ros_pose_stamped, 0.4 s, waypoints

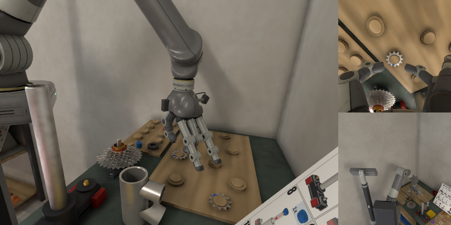R 513 -249 51, -1 0 -100, 11 -99 0, 49, tips 0 -37 159, 30 124 158, 0 35 161, -30 124 157. Camera 259 -678 320, 42 85 -31, 90 -44 4
pose: {position: {x: 0.5134, y: -0.2488, z: 0.0509}, orientation: {x: -0.999, y: -0.053, z: 0.002, w: 0.002}}
gripper: {position: 0.0491}
thumb: {thumb_x: 0.0000, thumb_y: -0.0373, thumb_z: 0.1587}
index: {index_x: 0.0303, index_y: 0.1241, index_z: 0.1575}
middle: {middle_x: 0.0000, middle_y: 0.0351, middle_z: 0.1605}
ring: {ring_x: -0.0303, ring_y: 0.1243, ring_z: 0.1573}

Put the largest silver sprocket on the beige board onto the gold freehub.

pose: {position: {x: 0.5158, y: -0.2493, z: 0.0202}, orientation: {x: -0.997, y: -0.075, z: 0.001, w: 0.003}}
gripper: {position: 0.0492}
thumb: {thumb_x: 0.0000, thumb_y: -0.0375, thumb_z: 0.1586}
index: {index_x: 0.0303, index_y: 0.1240, index_z: 0.1580}
middle: {middle_x: 0.0000, middle_y: 0.0352, middle_z: 0.1604}
ring: {ring_x: -0.0303, ring_y: 0.1244, ring_z: 0.1575}
